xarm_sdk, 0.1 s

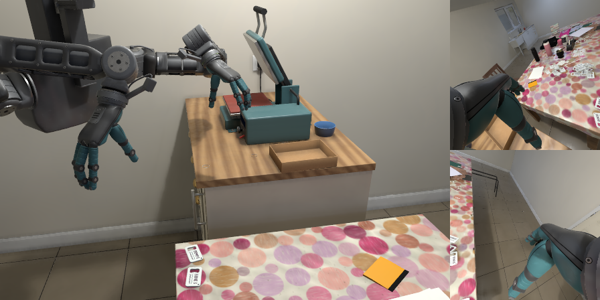R 575 -262 245, 9 9 -99, 2 -100 -9, 96, tips 15 -12 123, 21 106 124, 4 106 125, -13 107 122. L 542 188 254, 11 -10 -99, -99 -6 -10, 96, tips 15 12 123, 21 -106 124, 4 -106 125, -13 -107 122. Base. Camera 1196 -660 612, -56 71 -43, 80 60 -4
right.set_servo_cartesian([575.0, -261.6, 245.1, -175.0, -5.1, 0.8])
right.set_gripper_position(850)
right.move_thumb(14.9, -12.0, 123.1)
right.move_index(21.1, 105.6, 124.2)
right.move_middle(3.9, 106.3, 125.3)
right.move_ring(-12.6, 106.7, 121.6)
left.set_servo_cartesian([542.1, 187.8, 254.0, -174.2, -5.9, -87.0])
left.set_gripper_position(850)
left.move_thumb(15.0, 12.0, 123.1)
left.move_index(21.1, -105.6, 124.2)
left.move_middle(4.0, -106.2, 125.3)
left.move_ring(-12.6, -106.9, 121.5)
base.move(0.0, 0.0, 0.0)

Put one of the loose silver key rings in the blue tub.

right.set_servo_cartesian([573.7, -261.3, 244.4, -175.1, -4.9, 0.8])
left.set_servo_cartesian([540.8, 188.1, 253.4, -174.2, -5.9, -87.0])
base.move(10.9, 11.5, -4.9)
